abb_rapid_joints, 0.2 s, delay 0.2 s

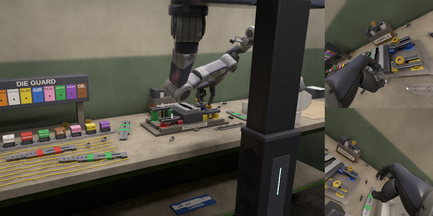R joints 69 33 -55 124 31 -91 9, 453 -290 299, 15 0 -99, 99 0 15, 41, tips 15 19 124, 24 75 126, 6 75 125, -10 40 66, -22 39 60. L joints -27 37 -51 79 -9 -107 92, 402 -108 145, 0 0 -100, -92 -40 0, 22, tips 16 -28 124, 24 -65 125, 7 -65 125, -10 -42 57, -22 -42 51. Torso joints 746. Base. Camera -778 743 518, 86 -44 -27, -46 -89 1
T_ROB_R: MoveAbsJ [69.3,33.1,-55.3,123.9,31.3,-91.3,8.9], vmax, fine, tool0;
T_ROB_R: g_MoveTo 41.3;
T_ROB_R: Set_thumb [14.9,18.7,124.3];
T_ROB_R: Set_index [23.9,75.0,125.9];
T_ROB_R: Set_middle [5.8,74.9,125.3];
T_ROB_R: Set_ring [-10.0,39.9,65.7];
T_ROB_R: Set_little [-21.7,39.0,59.7];
T_ROB_L: MoveAbsJ [-26.6,37.1,-51.4,79.0,-9.3,-106.9,91.9], vmax, fine, tool0;
T_ROB_L: g_MoveTo 21.9;
T_ROB_L: Set_thumb [15.6,-27.9,123.8];
T_ROB_L: Set_index [24.0,-64.6,125.2];
T_ROB_L: Set_middle [6.7,-65.1,124.8];
T_ROB_L: Set_ring [-10.1,-41.7,56.7];
T_ROB_L: Set_little [-21.7,-41.6,51.3];
Set_torso [746.5];
Set_base [0.0,0.0,0.0];

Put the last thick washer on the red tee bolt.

T_ROB_R: MoveAbsJ [69.4,33.1,-55.3,123.8,31.3,-91.3,8.8], vmax, fine, tool0;
T_ROB_R: g_MoveTo 41.6;
T_ROB_R: Set_thumb [15.0,18.2,124.3];
T_ROB_R: Set_index [23.9,75.5,125.8];
T_ROB_R: Set_middle [5.8,75.3,125.2];
T_ROB_R: Set_ring [-10.0,40.0,65.8];
T_ROB_R: Set_little [-21.5,39.0,59.7];
T_ROB_L: MoveAbsJ [-9.2,29.3,-52.2,90.2,-14.8,-105.6,80.8], vmax, fine, tool0;
T_ROB_L: g_MoveTo 6.9;
T_ROB_L: Set_thumb [16.5,-40.4,120.4];
T_ROB_L: Set_index [22.7,-57.6,123.4];
T_ROB_L: Set_middle [6.4,-58.3,122.4];
T_ROB_L: Set_ring [-10.5,-42.0,56.4];
T_ROB_L: Set_little [-21.1,-40.8,51.8];
